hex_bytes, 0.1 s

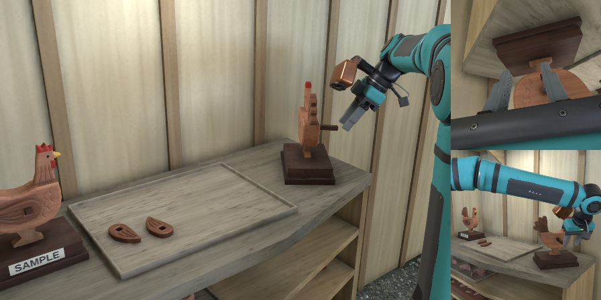R 323 435 1232, -55 84 3, -6 0 -100, 42. Camera 565, 0 38 92, 100 1 0

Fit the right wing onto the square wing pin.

7C880B8148008008009E8
